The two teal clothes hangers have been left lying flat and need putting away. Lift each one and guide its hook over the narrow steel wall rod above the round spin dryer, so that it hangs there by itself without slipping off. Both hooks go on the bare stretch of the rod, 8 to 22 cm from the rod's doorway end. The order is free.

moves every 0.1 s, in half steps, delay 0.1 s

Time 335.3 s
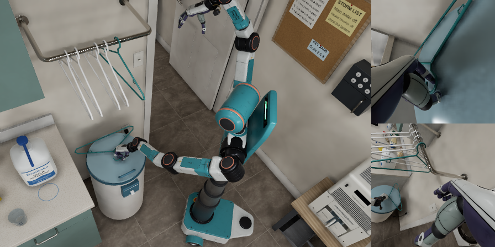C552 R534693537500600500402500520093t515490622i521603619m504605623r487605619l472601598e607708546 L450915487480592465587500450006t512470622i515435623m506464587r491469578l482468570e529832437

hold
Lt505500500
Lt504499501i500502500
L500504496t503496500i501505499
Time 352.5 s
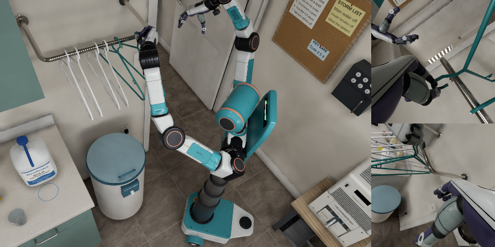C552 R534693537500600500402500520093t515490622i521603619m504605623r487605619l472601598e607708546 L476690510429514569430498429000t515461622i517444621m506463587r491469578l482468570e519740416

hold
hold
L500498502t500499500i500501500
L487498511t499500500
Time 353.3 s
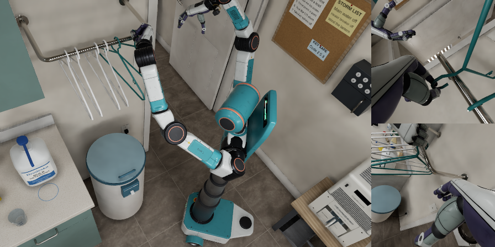C552 R534693537500600500402500520093t515490622i521603619m504605623r487605619l472601598e607708546 L471690514429515569430498429000t515461622i517443621m506463587r491469578l482468570e522738424

L485516515
L487518513
L491516511
L493514510
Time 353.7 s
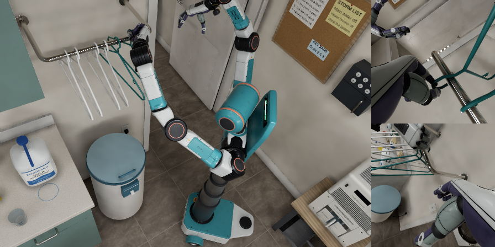C552 R534693537500600500402500520093t515490622i521603619m504605623r487605619l472601598e607708546 L467694518429514569430499429000t515461622i517443621m506463587r491469578l482468570e521740427

L493514508
L496508502
hold
L502498498
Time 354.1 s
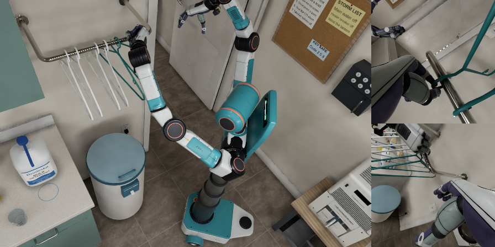C552 R534693537500600500402500520093t515490622i521603619m504605623r487605619l472601598e607708546 L466696519429514569430498429000t515461622i517443621m506463587r491469578l482468570e520741427

hold
hold
hold
hold
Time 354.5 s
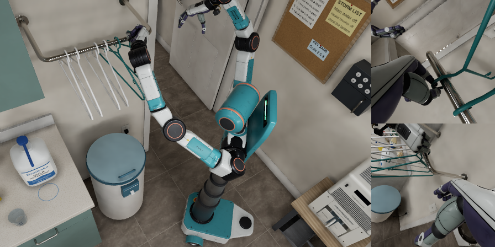C552 R534693537500600500402500520093t515490622i521603619m504605623r487605619l472601598e607708546 L466696519429514569430498429000t515461622i517443621m506463587r491469578l482468570e520741427

hold
hold
hold
hold
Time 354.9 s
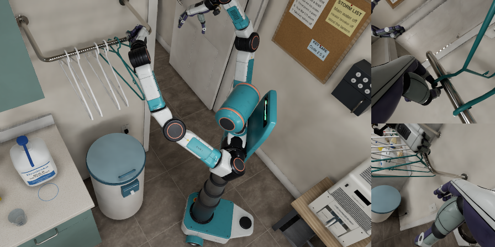C552 R534693537500600500402500520093t515490622i521603619m504605623r487605619l472601598e607708546 L466696519429514569430498429000t515461622i517443621m506463587r491469578l482468570e520741427

hold
hold
hold
hold
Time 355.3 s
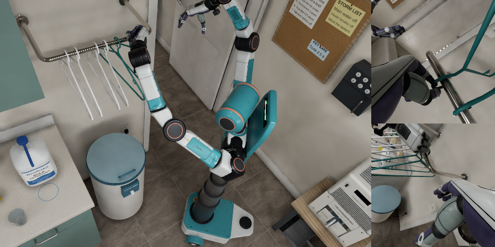C552 R534693537500600500402500520093t515490622i521603619m504605623r487605619l472601598e607708546 L466696519429514569430498429000t515461622i517443621m506463587r491469578l482468570e520741427

hold
hold
hold
hold
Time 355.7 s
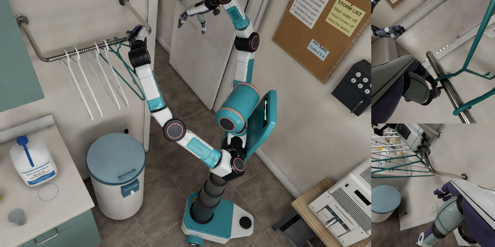C552 R534693537500600500402500520093t515490622i521603619m504605623r487605619l472601598e607708546 L466696519429514569430498429000t515461622i517443621m506463587r491469578l482468570e520741427

hold
hold
hold
hold
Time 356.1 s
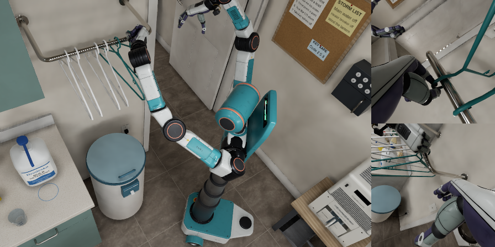C552 R534693537500600500402500520093t515490622i521603619m504605623r487605619l472601598e607708546 L466696519429514569430498429000t515461622i517443621m506463587r491469578l482468570e520741427

hold
hold
hold
hold
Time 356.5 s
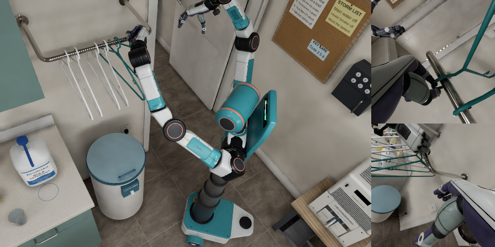C552 R534693537500600500402500520093t515490622i521603619m504605623r487605619l472601598e607708546 L466696519429514569430498429000t515461622i517443621m506463587r491469578l482468570e520741427

hold
hold
L502498498t500502499i500498500
L504498496t500505500i499495501
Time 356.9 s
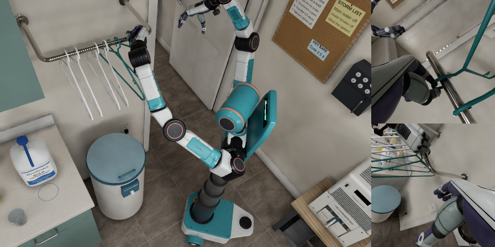C552 R534693537500600500402500520093t515490622i521603619m504605623r487605619l472601598e607708546 L466696519429514569430498429000t515462622i517443621m506463587r491469578l482468570e520741427

L505500492t500509500i499492502
L505500492i499493501
L505500490
L507502490e493502481
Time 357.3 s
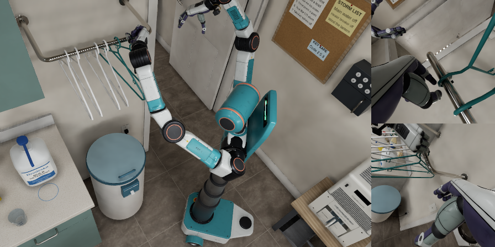C552 R534693537500600500402500520093t515490622i521603619m504605623r487605619l472601598e607708546 L467696518429514569430498429005t515470622i516436623m506463587r491469578l482468570e519742425

L507504490
L511504491
L511506493
L510508495
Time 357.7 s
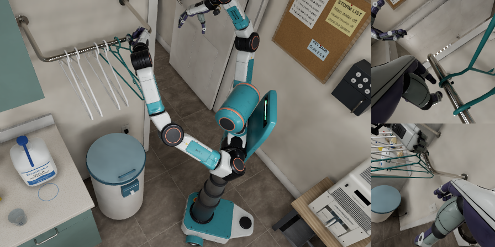C552 R534693537500600500402500520093t515490622i521603619m504605623r487605619l472601598e607708546 L469697516429514569430498429007t515470622i515435623m506463587r491469578l482468570e517744420

L510510495
L510510495
L512510495
L513508493
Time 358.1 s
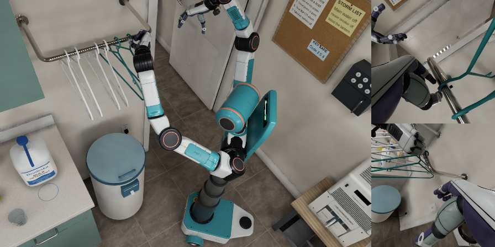C552 R534693537500600500402500520093t515490622i521603619m504605623r487605619l472601598e607708546 L471699515429514569430498429007t515470622i515435623m506463587r491469578l482468570e515747417

L517504487
L519502481
L524496472
L529492464
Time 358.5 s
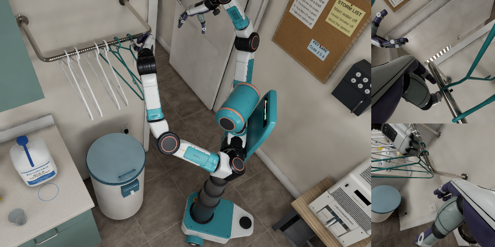C552 R534693537500600500402500520093t515490622i521603619m504605623r487605619l472601598e607708546 L475700511429514569430498429007t515470622i515435623m506463587r491469578l482468570e514748411

L538488453
L545486443e500498444
L545484439e504496442
L542486445e506496450
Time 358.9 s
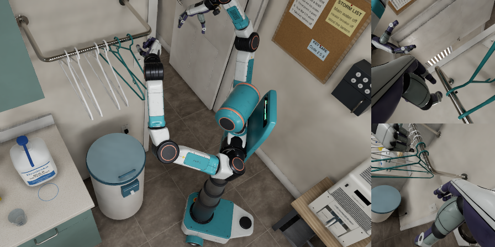C552 R534693537500600500402500520093t515490622i521603619m504605623r487605619l472601598e607708546 L483698500429514569430498428007t515470622i515435623m506463587r491469578l482468570e514748399

L531490460
L520492475
L513496489
hold
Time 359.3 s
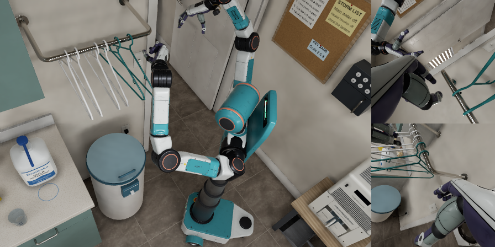C552 R534693537500600500402500520093t515490622i521603619m504605623r487605619l472601598e607708546 L489696493429514569430498429007t515470622i515435623m506463587r491469578l482468570e515748394

L498500498
L496500498
hold
hold
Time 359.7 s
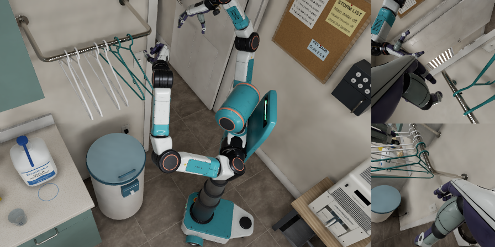C552 R534693537500600500402500520093t515490622i521603619m504605623r487605619l472601598e607708546 L489696492429514569430498429007t515470622i515435623m506463587r491469578l482468570e515748394

hold
hold
hold
hold
hold
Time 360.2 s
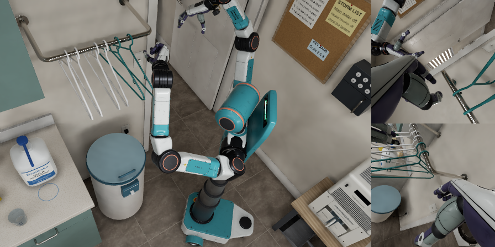C552 R534693537500600500402500520093t515490622i521603619m504605623r487605619l472601598e607708546 L489696492429514569430498429007t515470622i515435623m506463587r491469578l482468570e515748394

hold
hold
hold
hold
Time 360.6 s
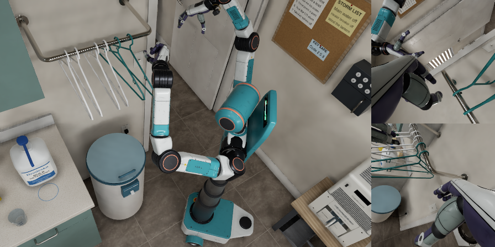C552 R534693537500600500402500520093t515490622i521603619m504605623r487605619l472601598e607708546 L489696492429514569430498429007t515470622i515435623m506463587r491469578l482468570e515748394

hold
hold
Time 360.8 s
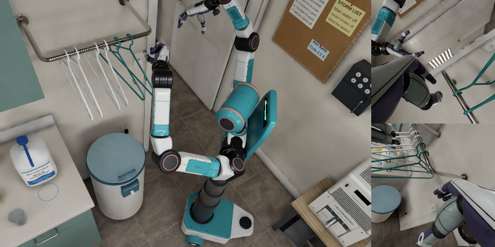C552 R534693537500600500402500520093t515490622i521603619m504605623r487605619l472601598e607708546 L489696492429514569430498429007t515470622i515435623m506463587r491469578l482468570e515748394

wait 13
L506498500
done
